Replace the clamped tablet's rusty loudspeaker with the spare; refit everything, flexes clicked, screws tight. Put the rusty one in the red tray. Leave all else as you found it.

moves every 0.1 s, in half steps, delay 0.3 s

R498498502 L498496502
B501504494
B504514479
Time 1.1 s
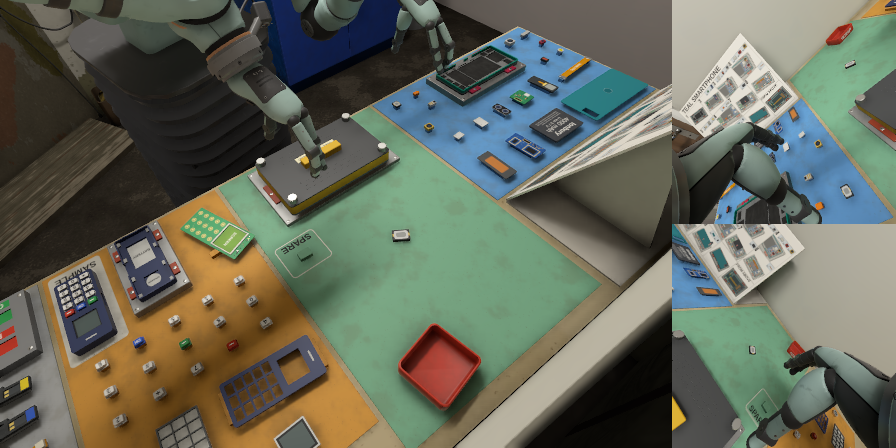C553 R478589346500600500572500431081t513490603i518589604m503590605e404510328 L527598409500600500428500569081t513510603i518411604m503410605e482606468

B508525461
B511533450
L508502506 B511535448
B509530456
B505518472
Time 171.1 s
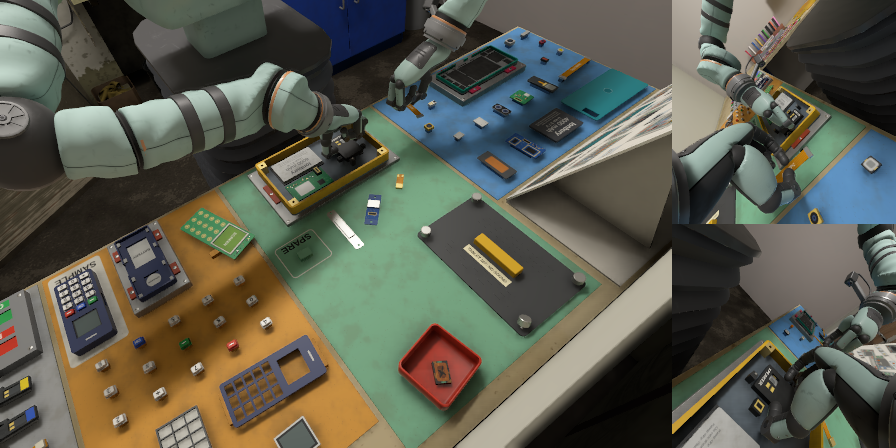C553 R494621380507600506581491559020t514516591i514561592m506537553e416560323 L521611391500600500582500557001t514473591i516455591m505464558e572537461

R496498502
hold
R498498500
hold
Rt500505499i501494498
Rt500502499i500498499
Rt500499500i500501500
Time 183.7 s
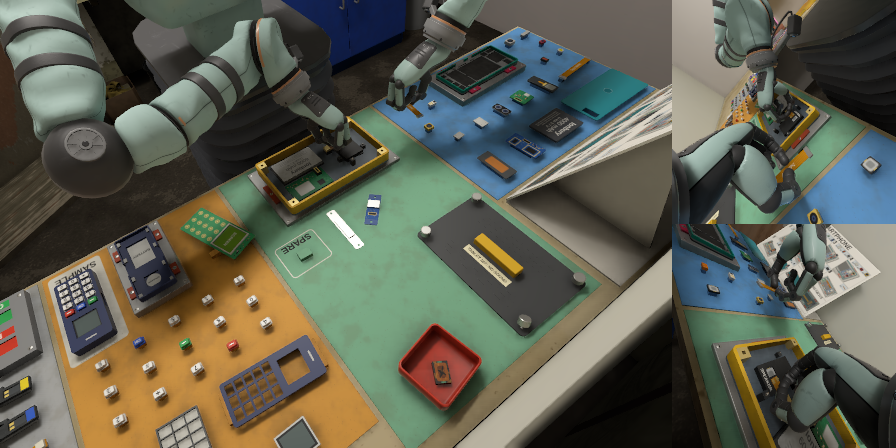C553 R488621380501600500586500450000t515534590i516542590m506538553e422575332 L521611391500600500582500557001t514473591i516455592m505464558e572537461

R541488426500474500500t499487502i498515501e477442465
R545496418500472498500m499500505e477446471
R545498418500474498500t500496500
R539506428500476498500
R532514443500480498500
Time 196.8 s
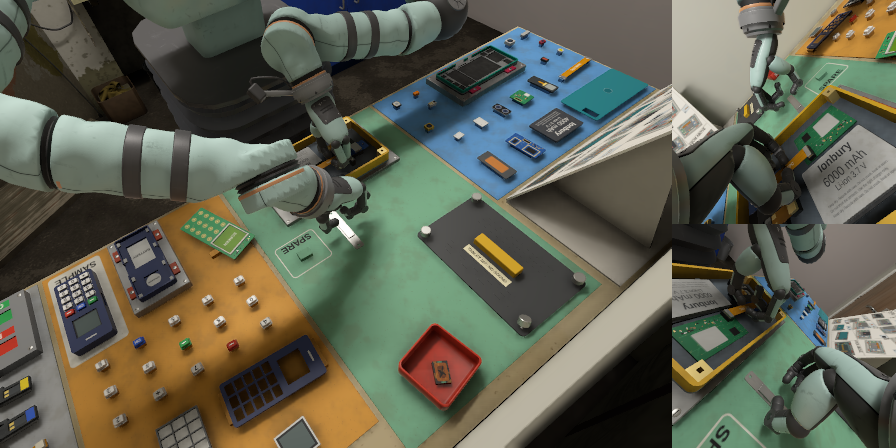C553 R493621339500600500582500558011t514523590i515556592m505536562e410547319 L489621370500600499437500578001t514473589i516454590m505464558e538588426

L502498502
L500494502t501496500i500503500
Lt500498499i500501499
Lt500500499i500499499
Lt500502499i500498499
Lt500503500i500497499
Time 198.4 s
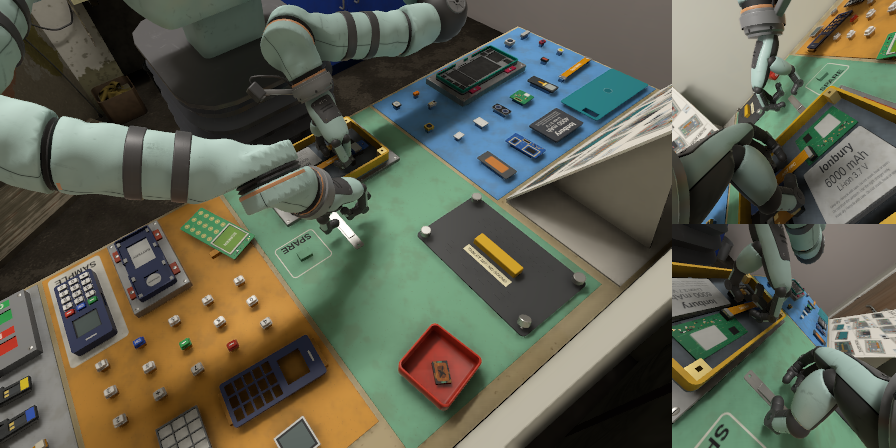C553 R494621339500600500582500558011t514523590i515556592m505536562e410547319 L489620370500600500437500578010t514477589i515446591m505464560e538588426

L555482530500562500500
L559484532500566500500
L561484532500566500500
L561484532500566500500
L559486532502568500500
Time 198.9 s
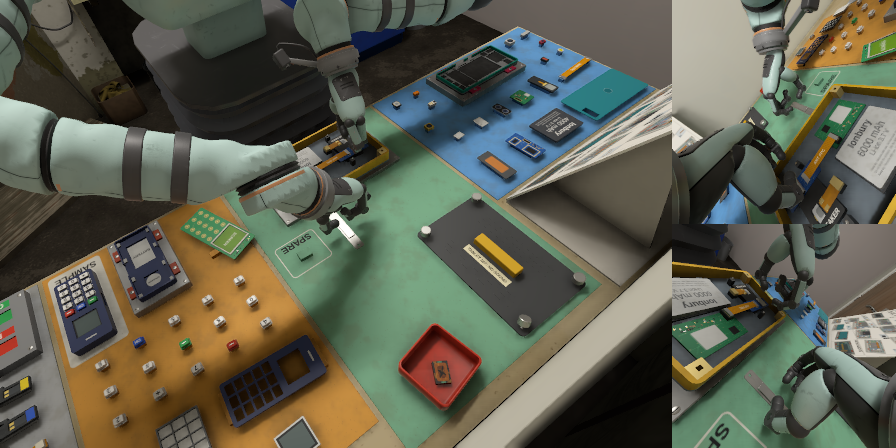C553 R493621339500600500582499558011t514523590i515556592m505536562e410547319 L498613375500600500464500593009t514476590i515445592m505464562e555576434

L559486532502568500500
L561486530500566502500
L561486528500562502500
L551486522500552502500
L537488517500538502500
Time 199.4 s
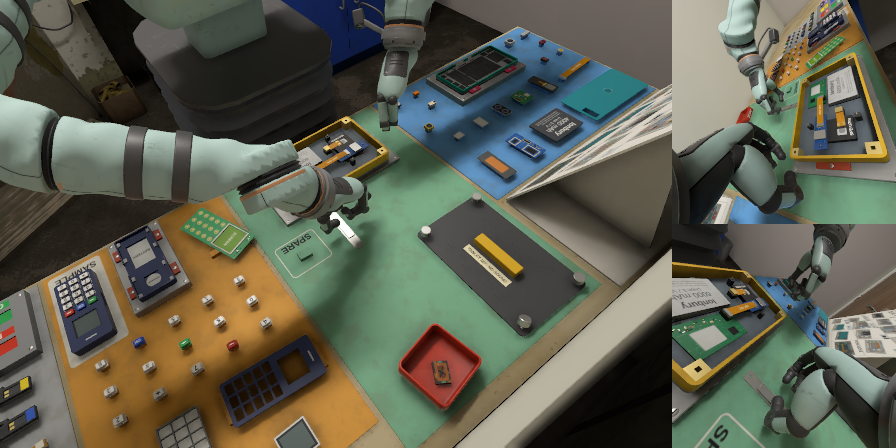C553 R494621339500600500582500558011t514523590i515556592m505536562e410547319 L516610384501600501533499594009t514476590i515445592m505464562e572546461

L520492509500520500500
hold
hold
L498498500500500500500
hold
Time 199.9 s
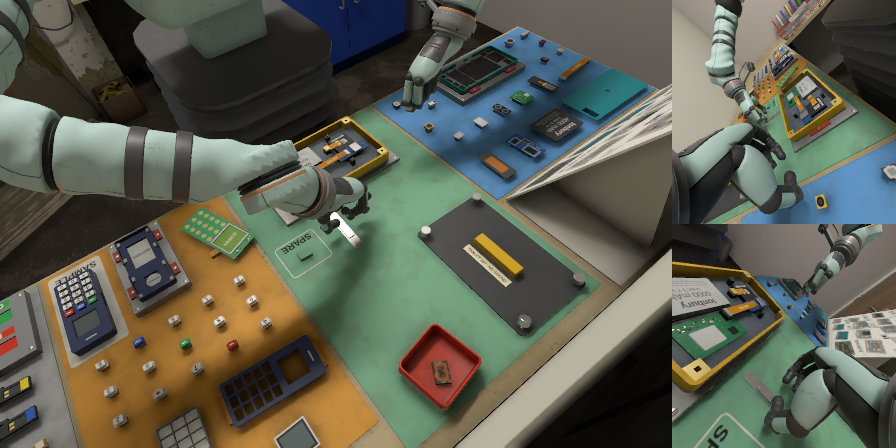C553 R494621339500600500582500558011t514523590i515556592m505536562e410547319 L527608388500600500564500577009t514476590i515445592m505464562e572536465

hold
hold
hold
L496498500
hold
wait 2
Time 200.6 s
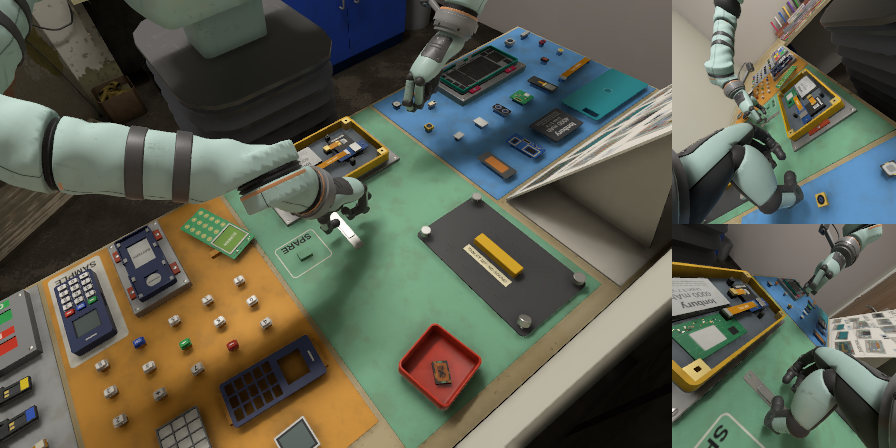C553 R494621339500600500582500558011t514523590i515556592m505536562e410547319 L527608388500600500564500577009t514476590i515445592m505464562e572536465

R498506502500504500500
R498514500500506500500
R498516500
R498514500
R498510500
R498504502
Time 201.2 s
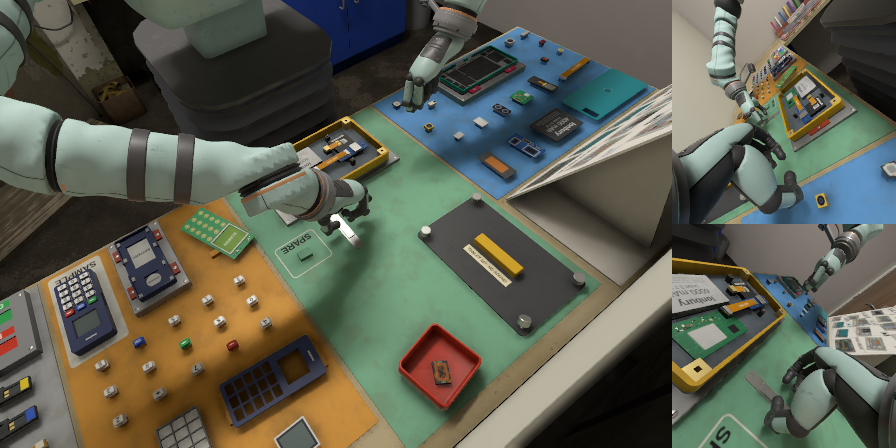C553 R494623339500600500583500556011t514523590i515556592m505536562e410547319 L527608388500600500564500577009t514476590i515445592m505464562e572536465

R498502502
hold
hold
Rt500502500i500497500
Rt500505500i500495500
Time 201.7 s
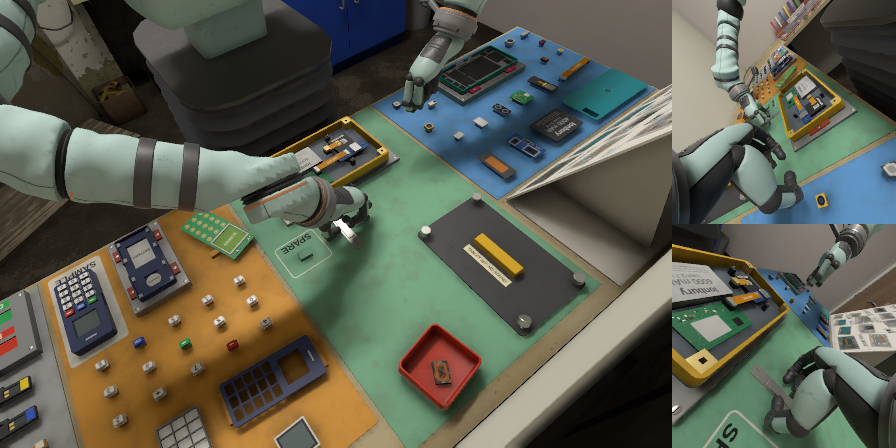C553 R494626339500600500583500555011t514523590i515556591m505536562e410550319 L527608388500600500564500577009t514476590i515445592m505464562e572536465

hold
Ri500495500
Ri500496500
Rt500501500
Rt500499499i500499499
Rt501502498i501497498m500500498
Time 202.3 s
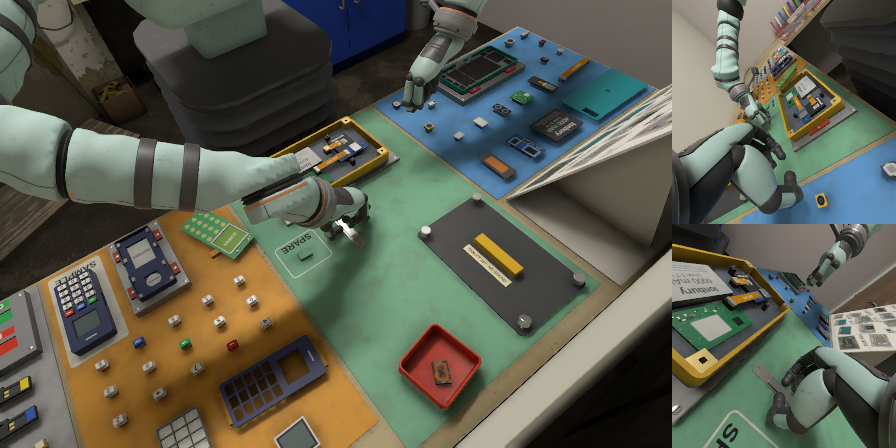C553 R494626339500600500583500555004t514527590i515551591m505536562e410550319 L527608388500600500564500577009t514476590i515445592m505464562e572536465

Rm500500497
R498496502t501504499i501497499
R498494502m500500497
R498492502m500500497
R498490500i500496499
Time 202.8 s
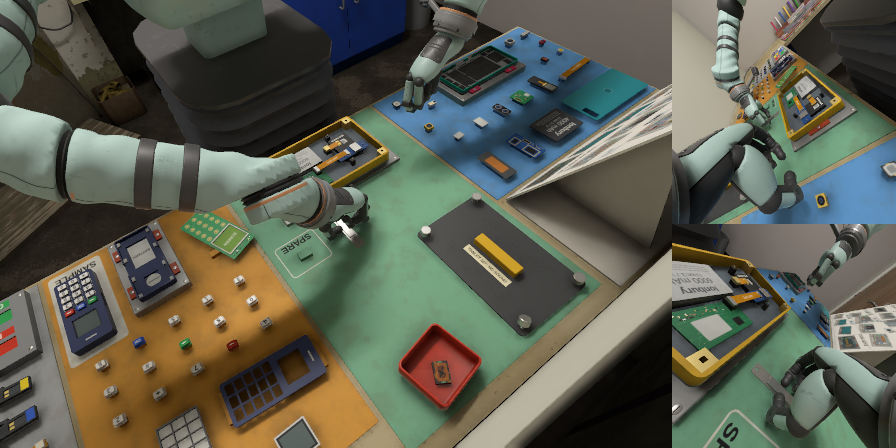C553 R494626339500600500583500555004t515526590i516550591m505536560e410550319 L527608388500600500564500577009t514476590i515445592m505464562e572536465

R498488500m500500497
R498486502
R498484502
R498484500
Rm500501499
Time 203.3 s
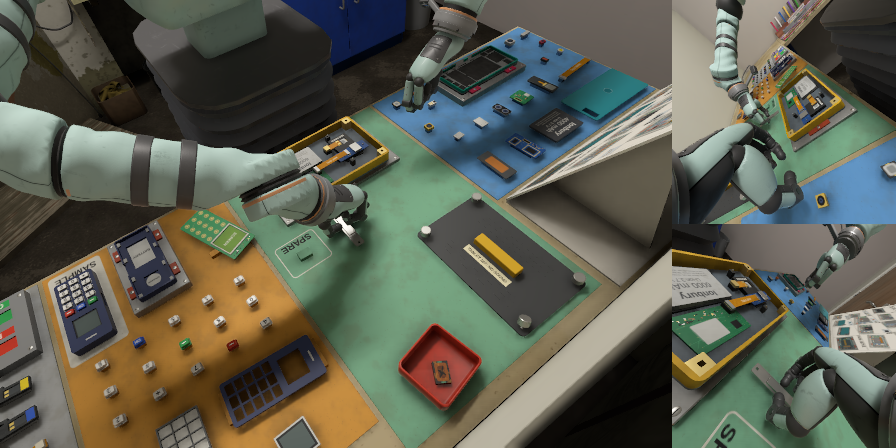C553 R494624339500600500583500555004t515526591i515550592m505536556e410549319 L527608388500600500564500577009t514476590i515445592m505464562e572536465

R498494502
R498496502
hold
hold
hold
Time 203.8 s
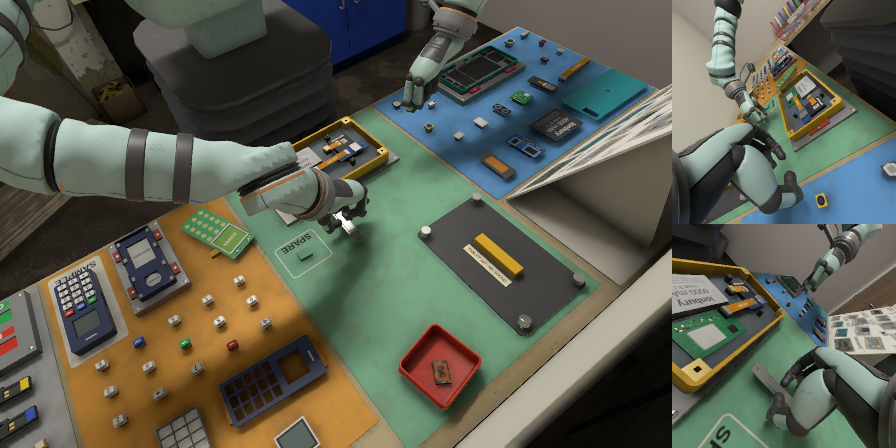C553 R494622339500600500583500555004t515526591i515550592m505537554e410547319 L527608388500600500564500577009t514476590i515445592m505464562e572536465

hold
R496498500
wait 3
R498480502
R498464508
R497462534e508464496
R494470562500498500500 Le500496492
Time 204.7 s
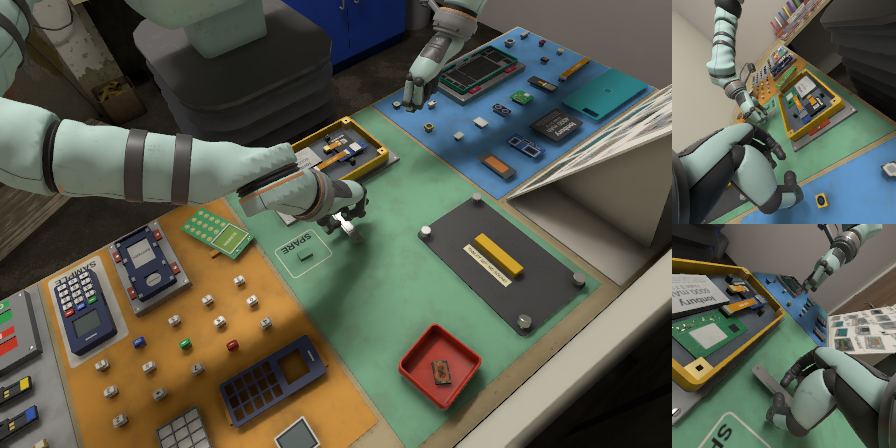C553 R493621339500600500583500555004t515526591i515550592m505537554e409546318 L527608388500600500564500577009t514476590i515445592m505464562e572536465

R493482582500496500500
R494492592500496500500
R494496596500496500500
R492498596500496500500
R492498592502496500500
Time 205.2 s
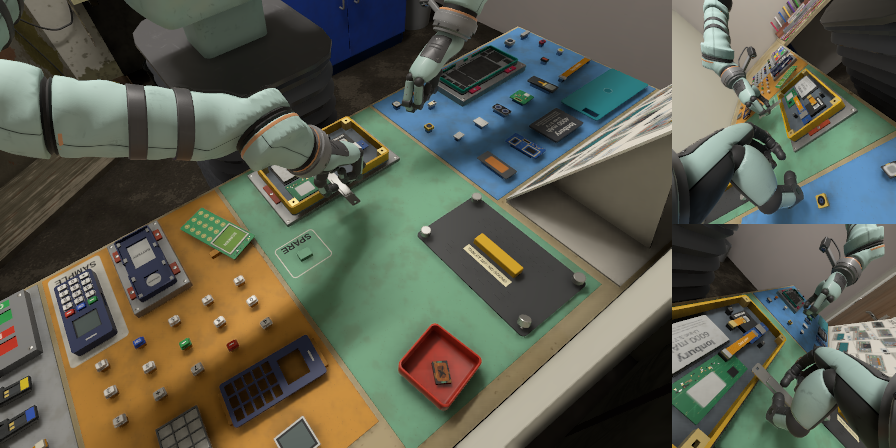C553 R493615356500600500582500557004t515526591i515550592m505537554e414537318 L527608388500600500564500577009t514476590i515445592m505464562e572535465

R493500580502496500500
R494510552
R495518524
R496514508
Rt500504498i501495497
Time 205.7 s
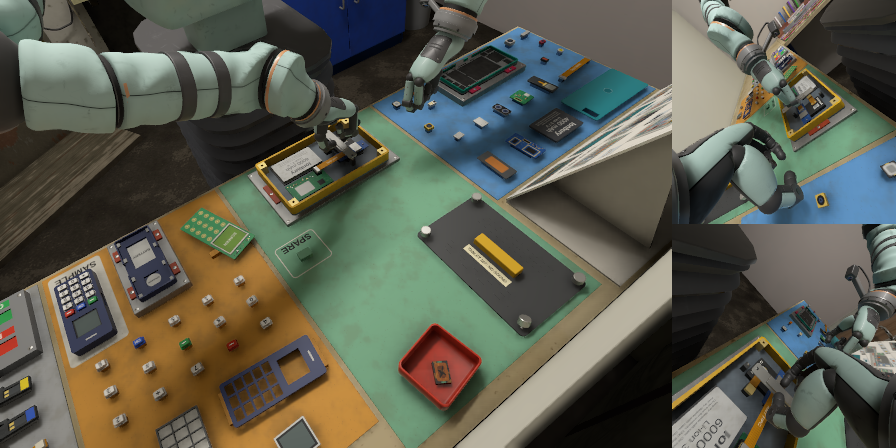C553 R492615376500600500580500560004t515526591i515550592m505537554e421540320 L527608388500600500564500577009t514476590i515445592m505464562e572535465

hold
hold
R498500502502500502500
R500502500506500502500
R500502500
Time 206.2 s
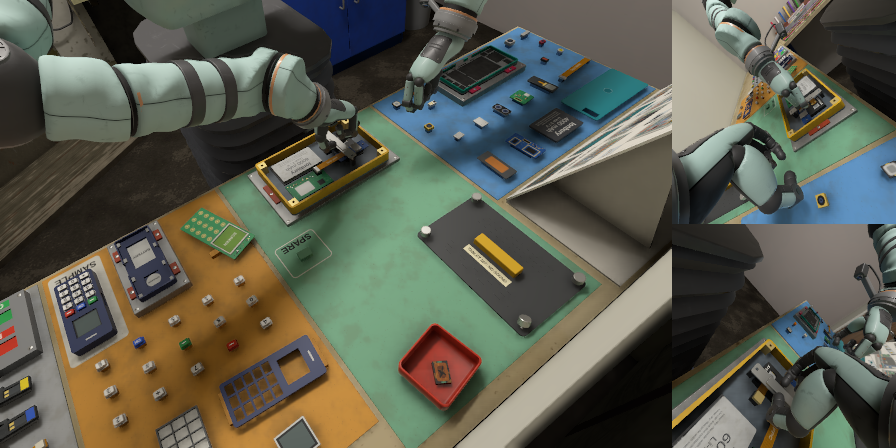C553 R492618378500600500580500560005t515526591i515549591m505537554e422544321 L527608388500600500564500577009t514476590i515445592m505464562e572535465

R498502500
R496502502
R496502502
R498502500
hold
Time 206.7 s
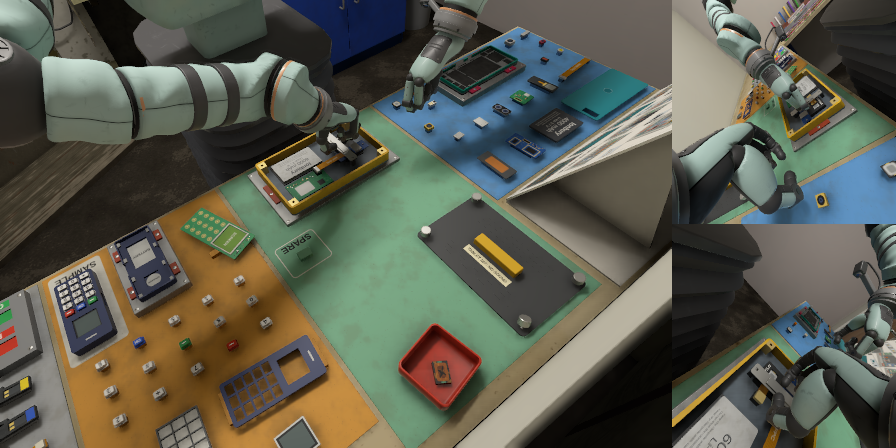C553 R492619378499600503580499560005t515526591i515549591m505537554e423544321 L527608388500600500564500577009t514476590i515445592m505464562e572535465

hold
hold
Lt500504504i499493503m499499504
Lt500520512i499475507m498489521
Lt500539509i501458503m498461534
Lt498547497i504458496m498434525
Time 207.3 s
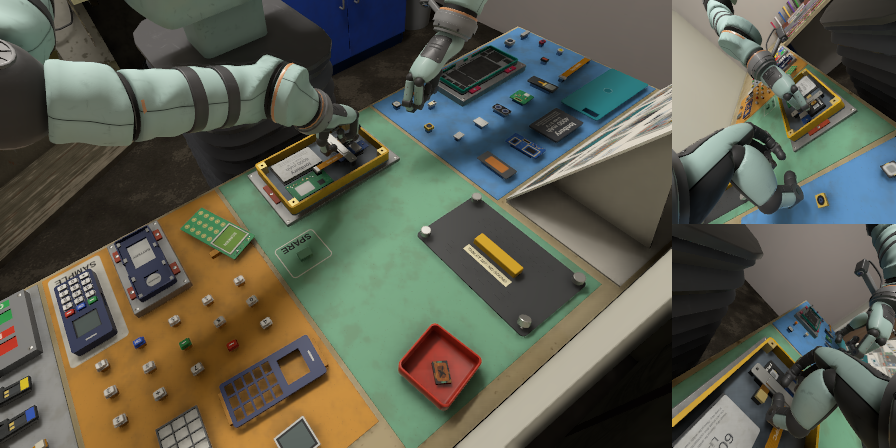C553 R492620378499600503580499560005t515526591i515549591m505537554e423545321 L527608388500600500564500577010t514476590i515445592m505464562e572535465

Lt498537488i504471492m500436507
Li503484493
hold
Lt500502497
Rt500503499i501497499 L498496498500498500500t500498502i500502502m500502503
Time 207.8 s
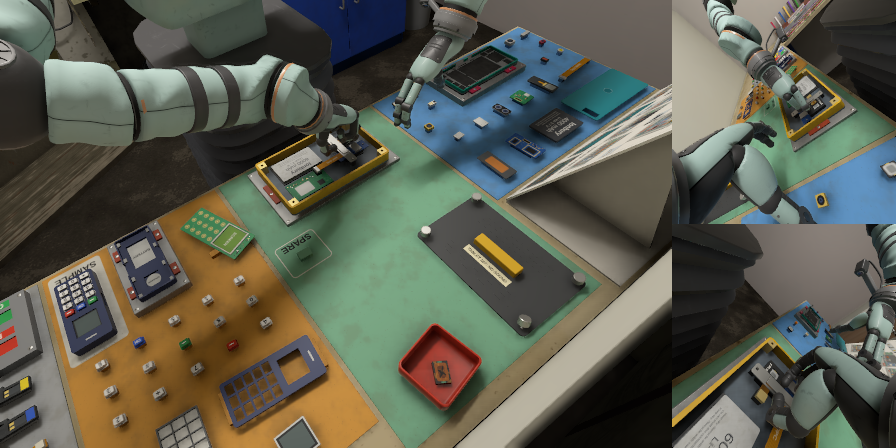C553 R492620378499600503580499560005t515526591i515549591m505537554e423545321 L527608388500600500564500577081t513529592i517394592m503394593e572535465

Rt500501500i500499500 L501496484500490500500t500492506i500508506m500508507
R496496502t500499500i500501500 L509498464500480500500t500489509i500512509m500511509
R496482500t500498500 L516500439500466500500t500490507i500512508m500512508
R492466492500502500500t500497500i500503500 L523500421500454498500i500510506
R471466469500506500500t500496500i499506500m500499503 L527500411498448498500t500496502i500505503m500505503
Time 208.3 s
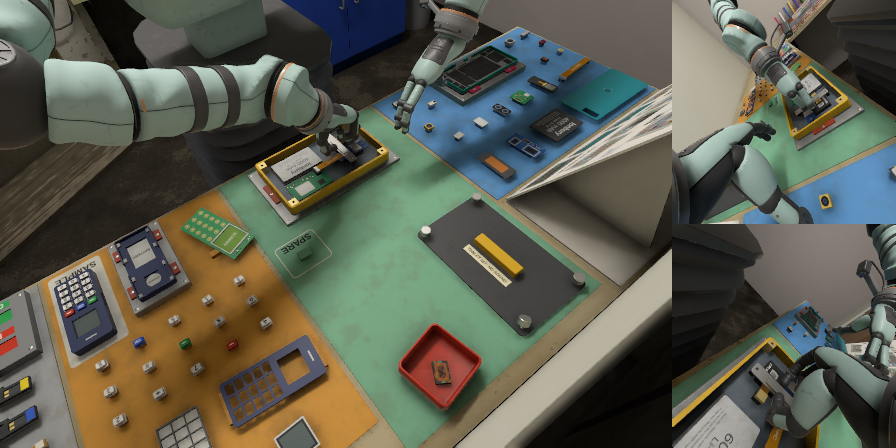C553 R492620378499600503580499560005t515526591i515549592m505537554e423545321 L528608385500600500560500580081t513527593i518395594m504395595e572535464

R448474446498512500500t500498500m500500505 L526498405498444500500t500496502i500503502m500504502
R435480434498514500500i499504500m500499506 L526498405498444500500t500497502i500499500m499500500
R431484431500514500500m500500505 L526498405498444498500t500501499i500504502m500503502
R433486429500514500500 L528498405498444498500t500505497i500501501m500501501
R433486429498514500500 L528500405498444498500t500499501i500501500m500499500
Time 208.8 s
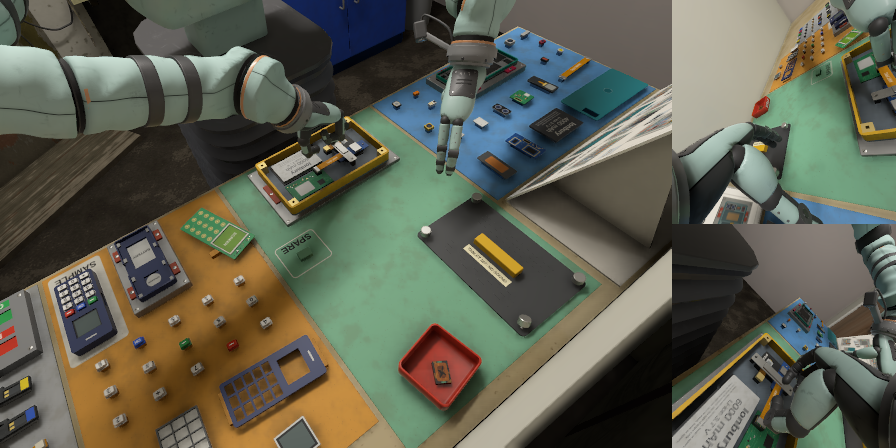C553 R482613368500600502584499554011t515523590i514555592m505537559e409537317 L535609360499600501513499599081t513516600i518406602m504406603e570544446

R433486429498514502500m500500501 L528500405498444498500t500491503i500502500m500501499
R435486430498514502500 L528500407498444498500t500499500i500499500m500501500
R439488434498514500500 L527508415500448498500t500497501i500498499m500501500
R444488440498512500500 L523516427498454498500t500501500i500499500
R456490456498508502500 L512524457498472498500
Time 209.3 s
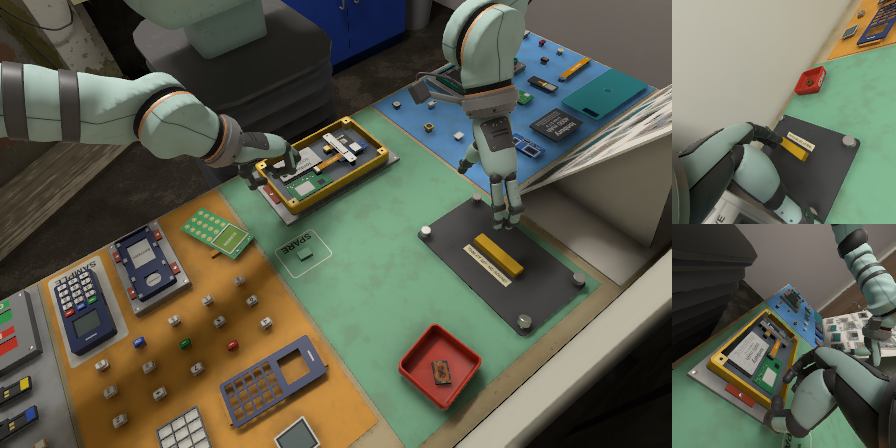C553 R466610350500600501590499543011t515523590i514556592m505536562e388529318 L542610336499600501466499594081t513513602i518409602m503407603e563549428

R473492473498506502500 L503526486
R490494488 L504516500e490506490
L502504502498500498500
hold
hold
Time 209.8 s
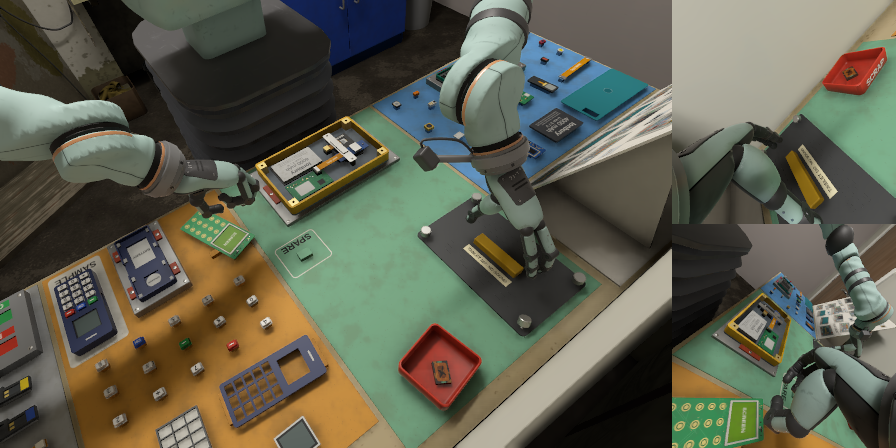C553 R454608336500600500594500535011t515523590i514556592m505536562e372524323 L546616322500600500442499582081t513514602i518407602m503407603e551554412

hold
hold
L502496504
R502496506 L502496506
hold
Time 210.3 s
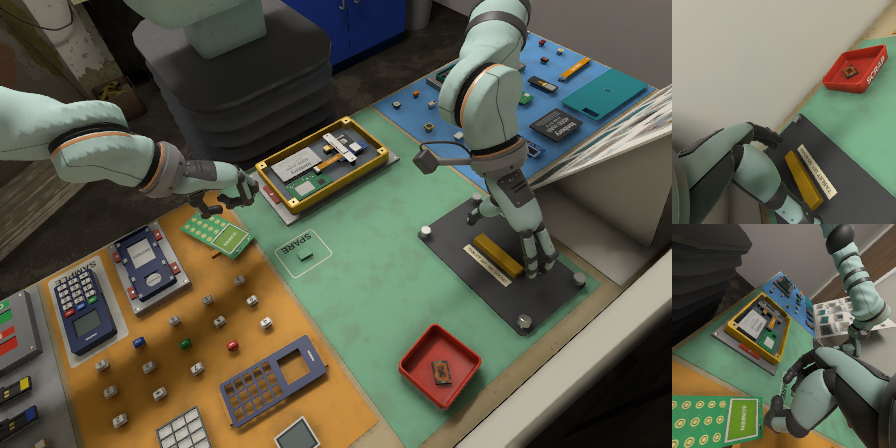C553 R454608336500600500594500535011t515523590i514556592m505536562e372524323 L546616322500600500442500582081t513514602i518407602m503407603e551554412

hold
L500496502
hold
L500502502
L498510500500502500500
L498514500
L500514502
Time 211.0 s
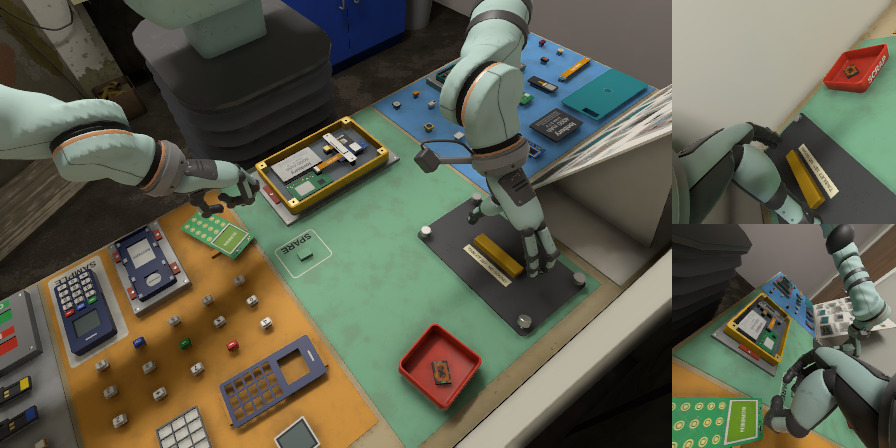C553 R454608337500600500594500535011t515523590i514556592m505536562e372523323 L547616322500600500442500582081t513514602i518407602m503407603e551554412

L500512504
L500508504
L500504502
hold
L498498502
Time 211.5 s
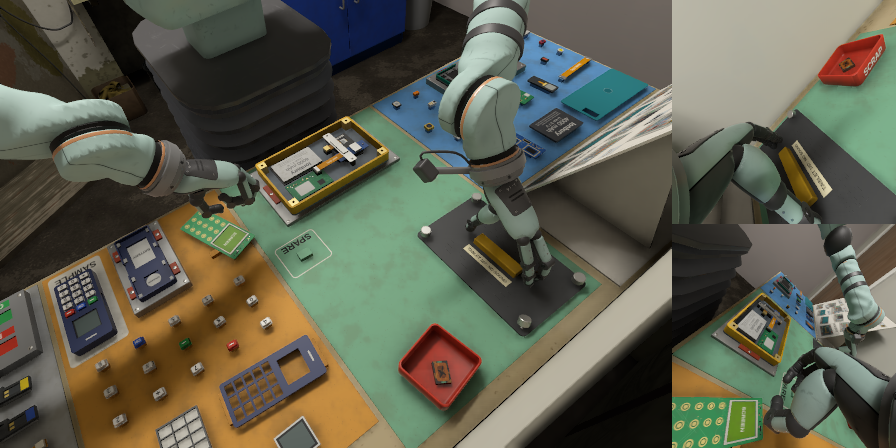C553 R454608337500600500594500535011t515523590i514556592m505536562e372523323 L546620322500600500443500582081t513514602i518407602m503407603e550557412

Lt500497502i500504502m500501502
Lt500495502i500506502m500504502
Lt500495502i500506502
Lt500495502m500506501
Li500504501
Li500507501m500506501
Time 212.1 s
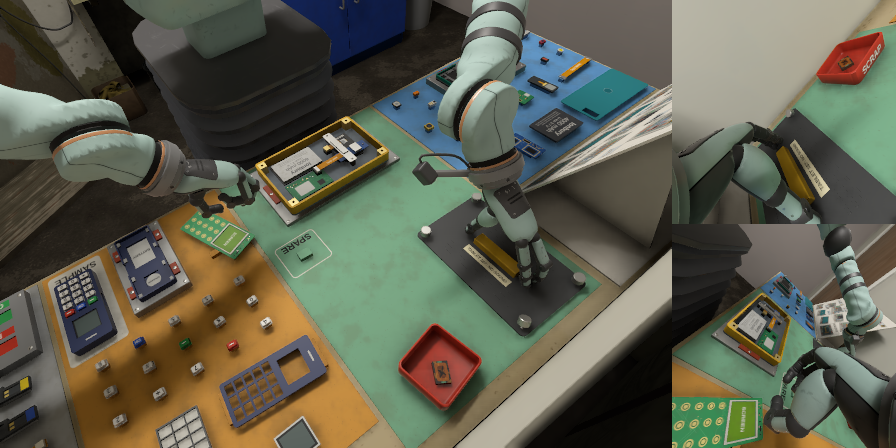C553 R454608337500600500594500535011t515523590i514556592m505536562e372523323 L546621322500600500443500582081t513511603i518412604m503409605e550557412

Lt500496500m500505500
Lt500495500i500505500m500504500
Lt500495500i500504500m500504500
Lt500501500i500499500m500505500
L500496504
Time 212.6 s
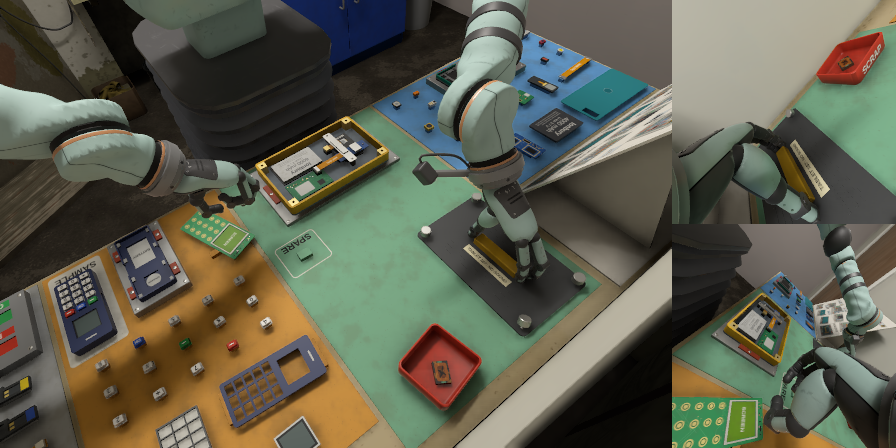C553 R454608337500600500594500535011t515523590i514556592m505536562e372523323 L546621322500600500443500582076t513506604i518419606m504416606e550557412

Lt500497501i500501500m500499500
Lt500484502i500509501m500501500
Lt501473501i500516501m500505500
Lt501468499i499520500m500510500
Lt501470499
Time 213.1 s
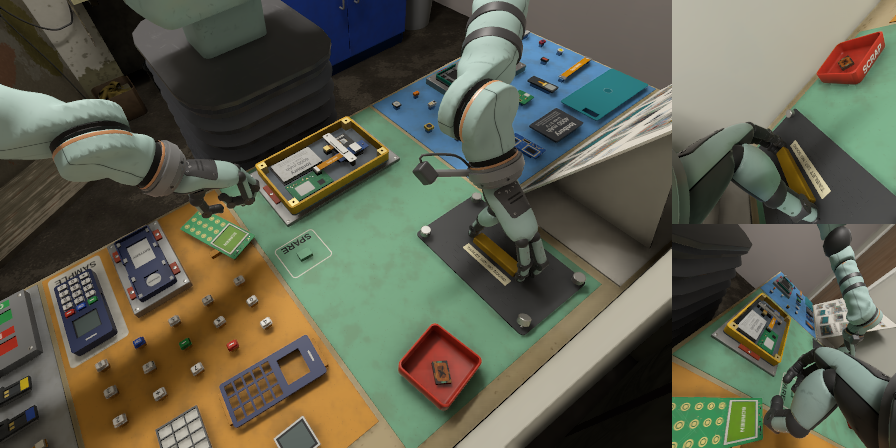C553 R454608337500600500594500535011t515523590i514556592m505536562e372523323 L546621322500600500443500582073t513505604i518420605m504420606e550557412

L500494502i499521500m500511500
Lt501472498m500511499
L500492502
L500492504
L498492504
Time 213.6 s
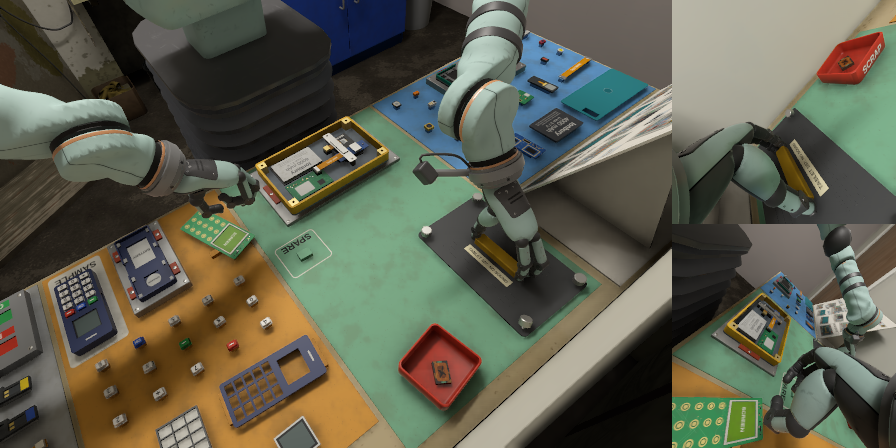C553 R454608337500600500594500535011t515523590i514556592m505536562e372523323 L546621322500600500443500582069t513501605i517420605m503420606e550557412

L498492502
L500490502
hold
L500490504
L500490504
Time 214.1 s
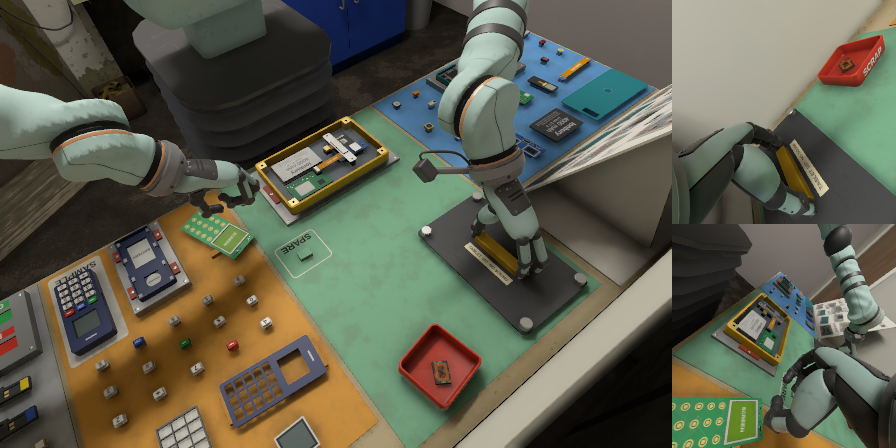C553 R454608337500600500594500535011t515523590i514556592m505536562e372523323 L546620322500600500443500582068t513501605i517421605m503420605e550556412

L500490504
L500488502
L500484502
L500484504
L500486504
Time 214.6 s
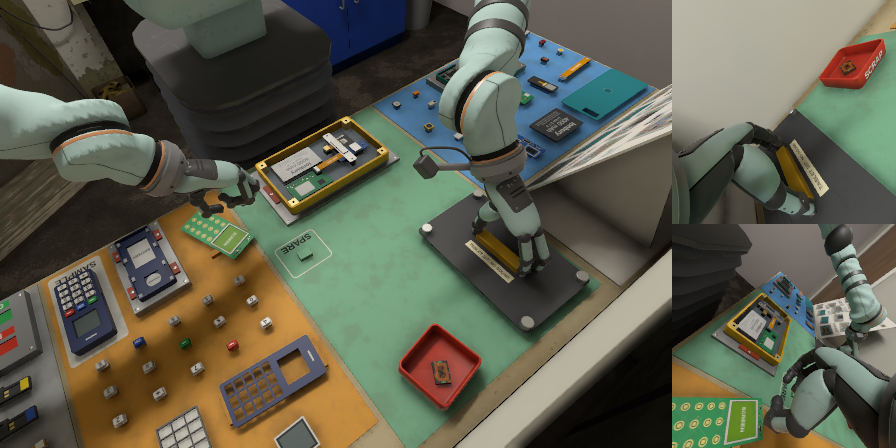C553 R454608337500600500594500535011t515523590i514556592m505536562e372523323 L546618322500600500443500582068t513501605i517421605m503420605e551555412

L500490502
hold
hold
L498476504
L492460508500504502500
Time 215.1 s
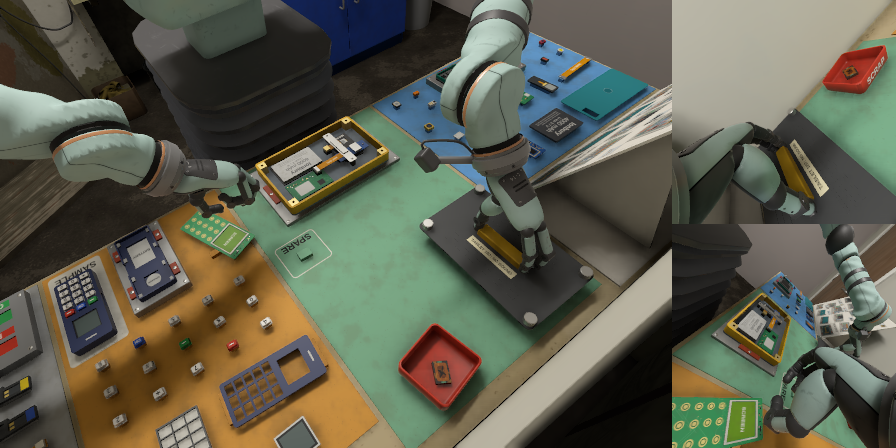C553 R454608337500600500594500535011t515523590i514556592m505536562e372523323 L546616322500600500443500582068t513501605i517421605m503420605e551554412

L473466523500518502500
L455478538500532500500e527486529
L446488546498540500500e527490533
L440496550500544500500
L436498553500546500500
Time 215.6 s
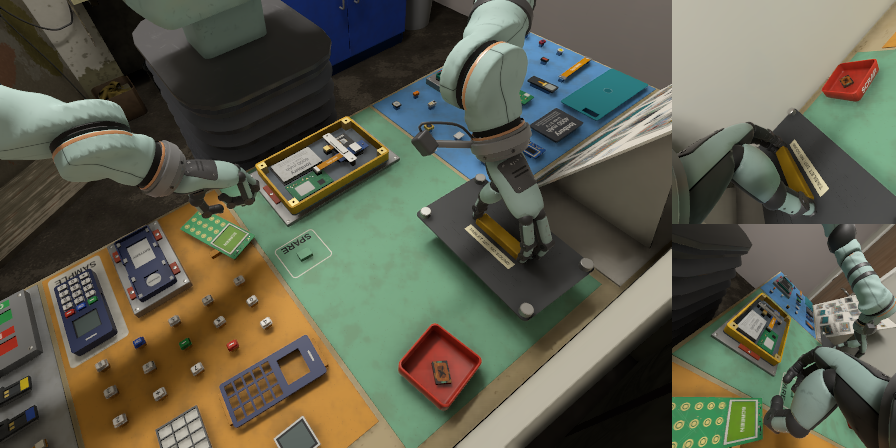C553 R454608337500600500594500535011t515523590i514556592m505536562e372523323 L544610324500600500448500586068t513501605i517421605m503420605e554552415

L436498551500544502500
L436498551502544502500
L436498551502546502500
L436498551500546500500
L436498551500546500500
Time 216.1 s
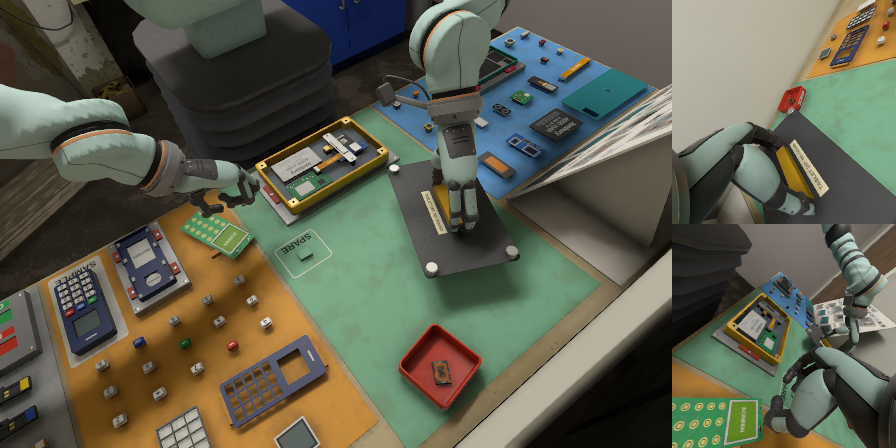C553 R454608337500600500594500535011t515523590i514556592m505536562e372524323 L528609337500600499486501599068t513501605i517421605m503420605e561550424

L436498553500544502500
L436498553500544502500
L436496551500546502500
L436496551502546502500
R500498502 L436498551502546500500e498488488
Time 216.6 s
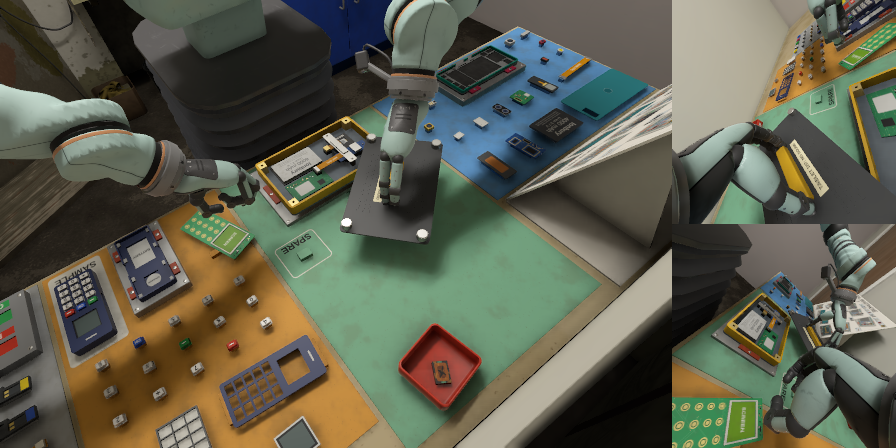C553 R454608337500600500594500535011t515523590i514556592m505536562e372524323 L509609352500600499532501595068t513501605i517421605m503420605e564550429

L434498551500544500500e495488484
L434498551500544502500e493492482
L440500548500542502500t500472499e491498480
L457508534500532500500e491506484
L475514519502518500500
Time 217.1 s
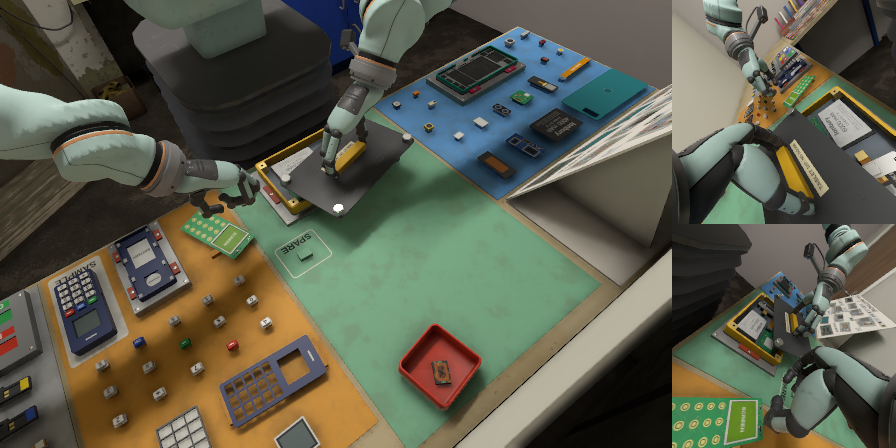C553 R454608337500600500594500535011t515523590i514556592m505536562e372524323 L493609364500600499565501576068t513501605i517421605m503420605e563548428

L488510510
hold
hold
hold
L502500502500500502500
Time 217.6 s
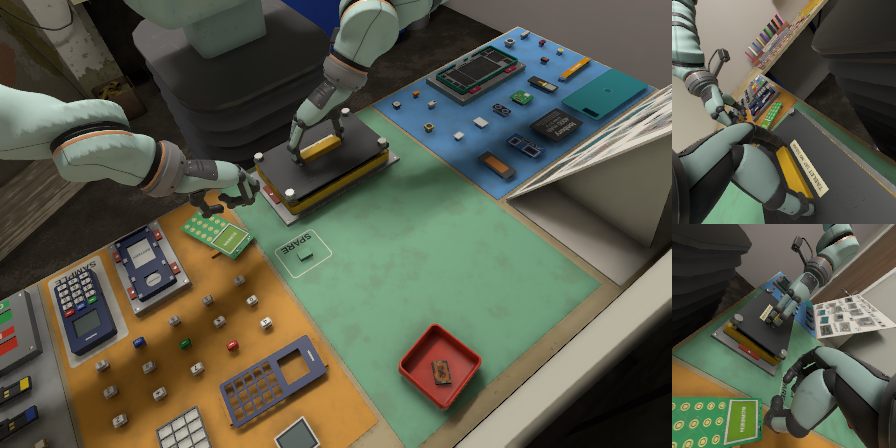C553 R454608337500600500594500535011t515523590i514556592m505536562e372524323 L483612372500600500582500558068t512501605i517421605m503420605e561549424

L502504502500498502500
L500502504500498502500
L498500504
L500500502
L500500502
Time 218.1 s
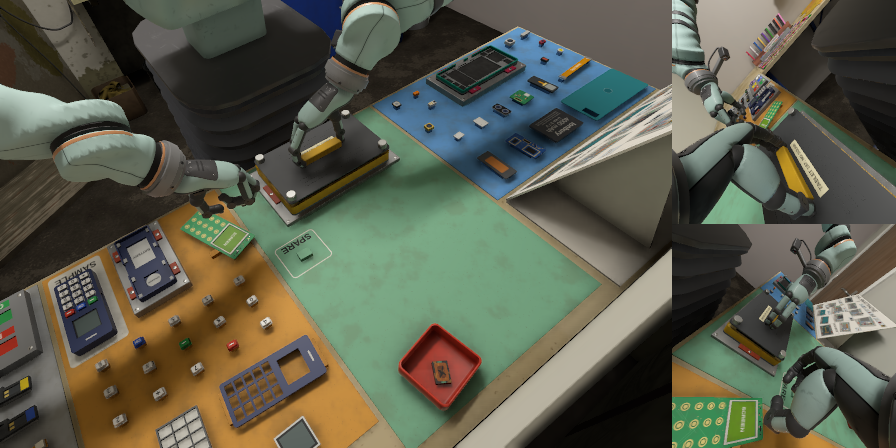C553 R454608337500600500594500535011t515523590i514556592m505536562e372524323 L484613372498600500581501558068t512501605i517421605m503420605e562550425

hold
hold
hold
L498500502
L498502502
L498502502
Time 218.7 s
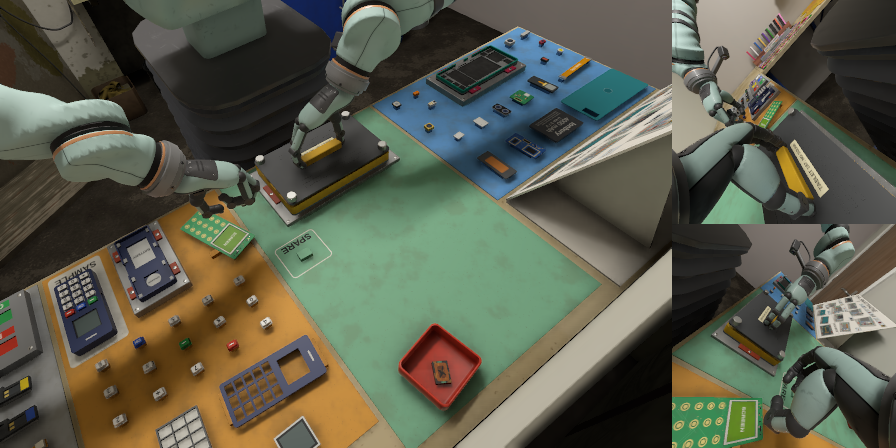C553 R454608337500600500594500535011t515523590i514556592m505536562e372524323 L484613372498600500581502558068t512501605i517421605m503420605e562551425

L500500504
L500500504
hold
hold
Lt501479500i500515500m500507500
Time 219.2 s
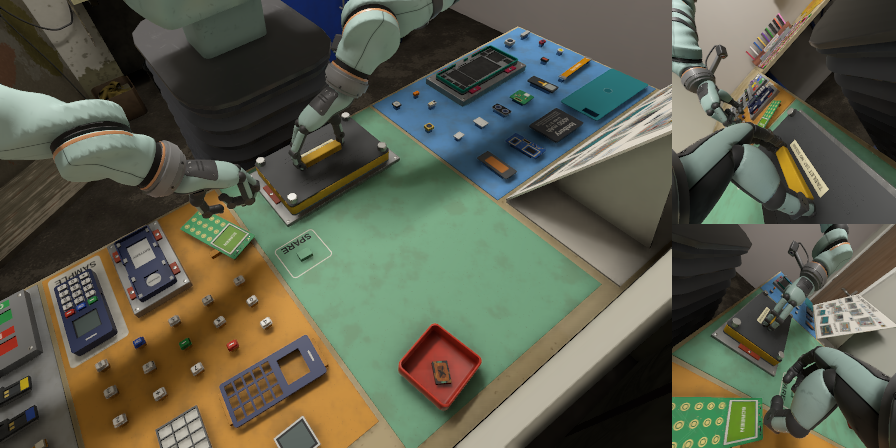C553 R454608337500600500594500535011t515523590i514556592m505536562e372524323 L483615372498600500581502558068t512501604i517421606m503420605e561552425

Lt500493501i500505501m500503500
Lt500501500i500499500m500499500
L500498502t500501500i500498500
Lt500501500i500498500m500498500
Lt500501500i500498500m500497500
Lt500504500i500495500m500494500
Lt501510497i500490497m500489498
Lt501508497
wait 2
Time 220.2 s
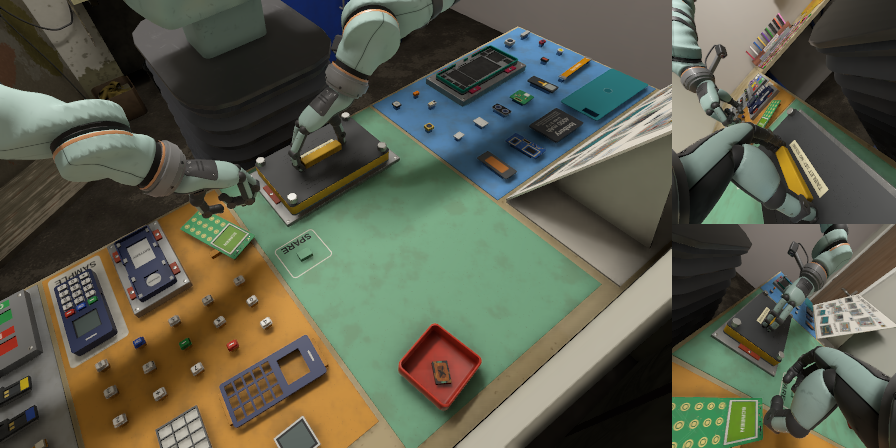C553 R454608337500600500594500535011t515523590i514556592m505536562e372524323 L483615372498600500581502558080t512507604i517415605m503414605e561552425

Lt500501500
hold
hold
Lt500500499
hold
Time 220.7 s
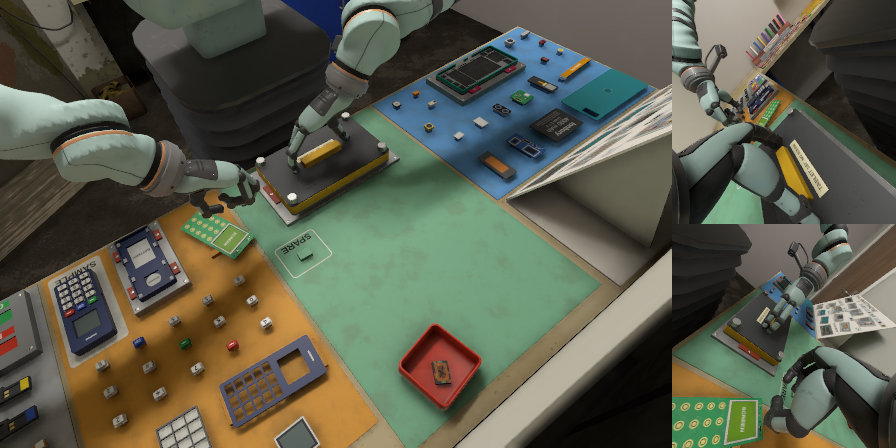C553 R454608337500600500594500535011t515523590i514556592m505536562e372524323 L483615372498600500581502558081t513514602i517408602m503407603e561552425

L498496502
L498484502
L500470502
L500466504t500500501
L500470504
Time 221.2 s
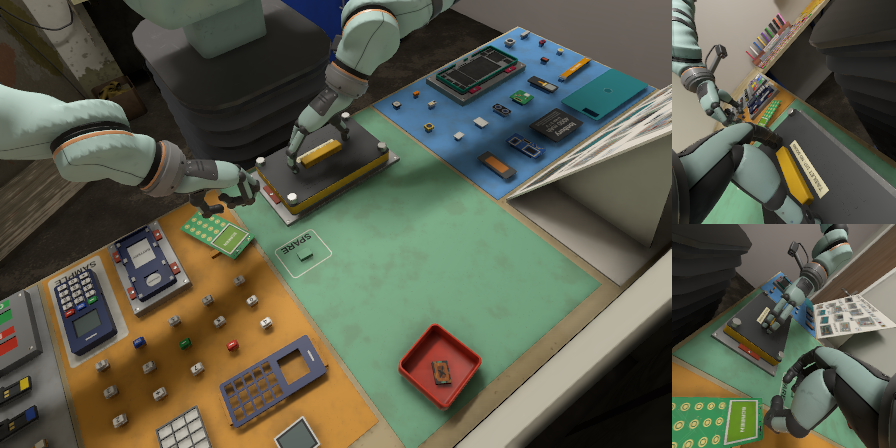C553 R454608337500600500594500535011t515523590i514556592m505536562e372524323 L483614372498600500581502558081t513514601i517408602m503407603e561552425

L500480502
hold
hold
hold
hold
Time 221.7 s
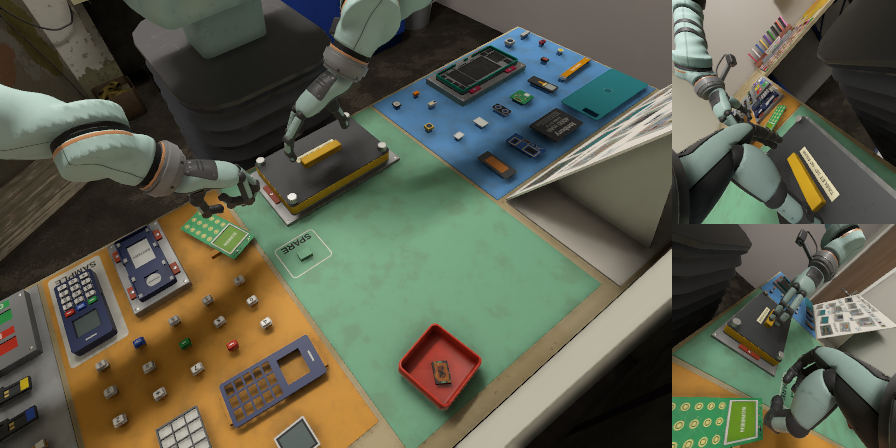C553 R454608337500600500594500535011t515523590i514556592m505536562e372524323 L483608372498600500581502558081t513514602i517408602m503407603e562547425

B499500500
B490499500
B476497500
L494494508498500498500 B462495501
B455494501
B457494500
B468496500
